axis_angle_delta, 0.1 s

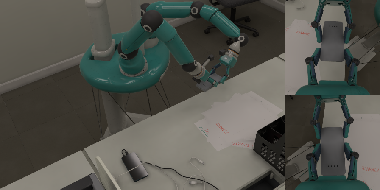R 484 -184 139, 40 51 -76, 78 -62 0, 66. L 512 -149 134, -46 -58 -67, -78 62 -1, 69. Camera 581 -1623 1276, -24 72 -65, 97 25 -8

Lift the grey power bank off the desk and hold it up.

right position: 0.0 0.0 0.1; gripper: 5.5
left position: 0.0 -0.1 0.1; rotation: -0.04 -0.84 0.54 0.1; gripper: 5.5
